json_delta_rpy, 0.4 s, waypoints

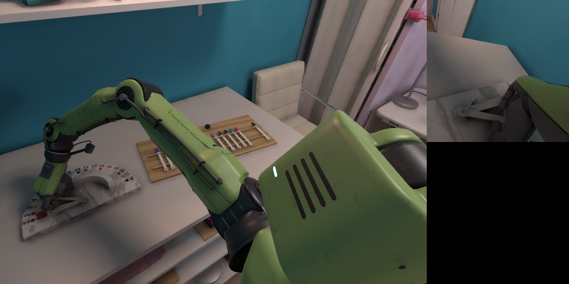R 496 -501 25, 0 -7 -100, 61 79 -5, 10, tips 17 29 107, 17 66 107, 6 43 73, -10 40 65. Base. Camera 227 68 659, -26 -72 -64, -95 30 4

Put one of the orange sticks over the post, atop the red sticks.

{"arm": {"position": {"x": 6.9, "y": 2.7, "z": -0.1}, "rotation": {"roll": 5.7, "pitch": -3.7, "yaw": -12.8}, "grip": 0.17, "thumb": {"thumb_x": 0.0, "thumb_y": -2.8, "thumb_z": 0.0}, "index": {"index_x": -0.6, "index_y": 4.2, "index_z": 0.5}, "middle": {"middle_x": 0.0, "middle_y": 1.0, "middle_z": 1.3}, "ring": {"ring_x": 0.0, "ring_y": 0.0, "ring_z": 0.1}}}
